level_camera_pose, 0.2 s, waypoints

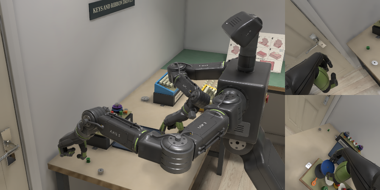R 129 752 1206, -1 100 0, -97 -1 25, 36, tips 15 21 124, 24 71 125, 5 72 125, -10 43 56, -22 42 51. L -241 685 964, 0 100 2, 92 1 -39, 8, tips 17 -30 107, 18 -64 108, 6 -43 74, -10 -40 66, -21 -39 60. Base. Camera 1687, 0 41 91, 100 0 0
R532688551499600500403499525036t500500500i500500500m500500500r500500500l500500500 L440671491500600502592501461008t500500500i500500500m500500500r500500500l500500500 B500500500

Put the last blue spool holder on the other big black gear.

R532690551499600500403499525021t502518496i499492498m500491497 L440671491500600502592501461009t500501500i499500500r500500499
